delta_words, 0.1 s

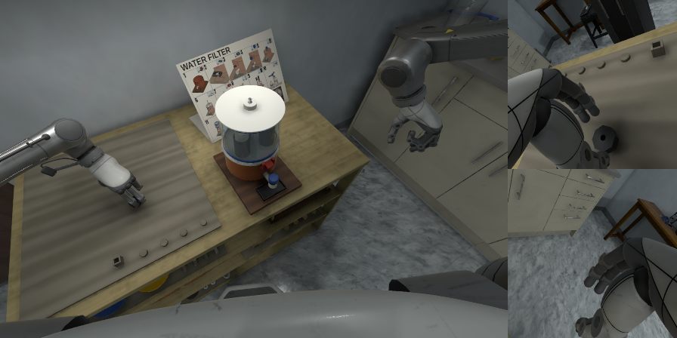R 419 462 407, 0 100 0, 91 0 -42, 42, tips 14 22 134, 26 79 135, 7 80 135, -11 44 71. L -385 612 312, 0 100 0, -88 0 48, 49, tips 13 -19 134, 25 -84 135, 7 -84 135, -11 -44 71. Base. Head -6 55. Camera 667, 0 83 56, 100 0 0

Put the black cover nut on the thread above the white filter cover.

R right 0 open 1t500500500m500500500r500500500 L down 5 open 1t500500500i500500500m500500500r500500500 B500500500 E500500
